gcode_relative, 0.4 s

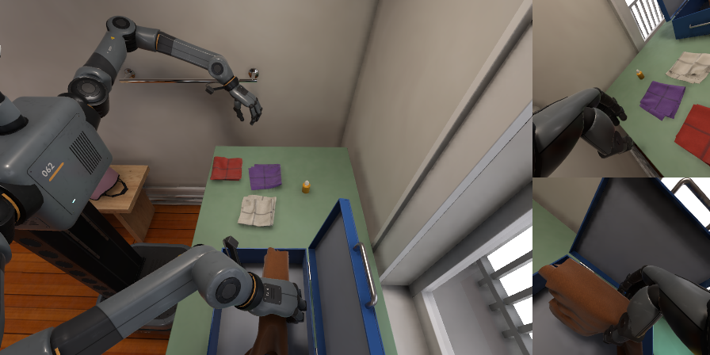R 672 -281 189, -1 0 -100, 100 2 -1, 58, tips 17 0 123, 26 75 125, 6 75 125, -15 70 121. L 534 412 182, 2 0 -100, -94 33 -1, 30, tips 17 -24 123, 26 -70 125, 6 -71 125, -15 -70 121. Base. Camera 665 -450 825, -5 65 -76, 100 5 -2

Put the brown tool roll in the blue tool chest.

T1 G91 G1 X3.8 Y-2.9 Z-12.2 A0.0 B0.0 C0.0 S43.6
T2 G91 G1 X0.0 Y0.0 Z0.0 A0.0 B0.0 C0.0 S30.5
